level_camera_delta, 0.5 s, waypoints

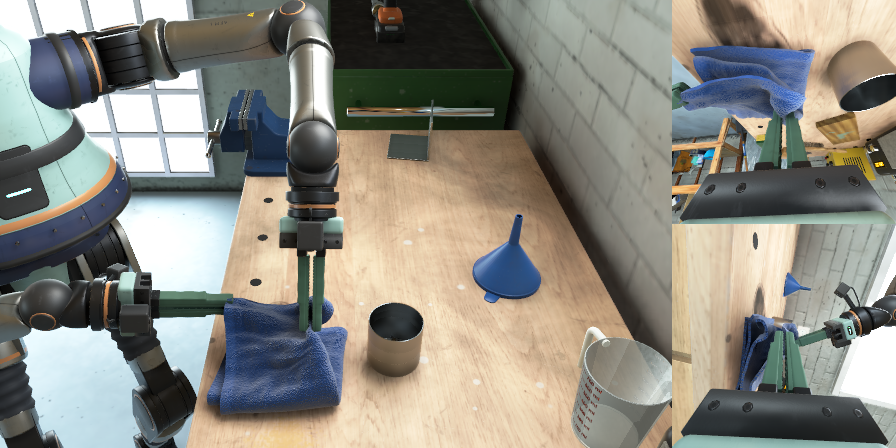R -153 586 620, 98 14 16, 13 -99 10, 3. L -31 572 573, -1 84 -54, 100 0 -3, 5. Camera 652, 0 58 81, 100 0 0

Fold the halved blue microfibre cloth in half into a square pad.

R503499500500500500502 L503513502502500500495
